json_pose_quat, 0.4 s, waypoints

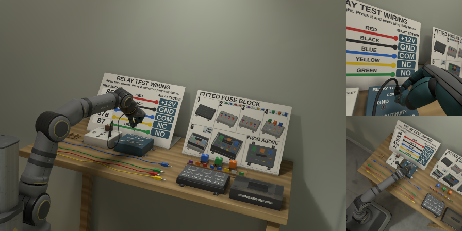R 600 -114 121, 37 34 -86, 77 -63 9, 0, tips 11 30 104, 14 48 105, 6 38 53. Base. Camera -913 -712 640, 93 26 -27, 30 -95 11
{"arm": {"position": [0.600, -0.114, 0.121], "rotation": [0.072, -0.866, -0.427, -0.251], "gripper": 0.000, "thumb": [0.011, 0.030, 0.104], "index": [0.014, 0.048, 0.105], "middle": [0.006, 0.038, 0.053]}, "base": [0.000, 0.000, 0.000]}

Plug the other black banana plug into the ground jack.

{"arm": {"position": [0.614, -0.095, 0.086], "rotation": [0.138, -0.862, -0.354, -0.337], "thumb": [0.017, 0.056, 0.092], "index": [0.019, 0.022, 0.091], "middle": [0.006, 0.038, 0.052]}}
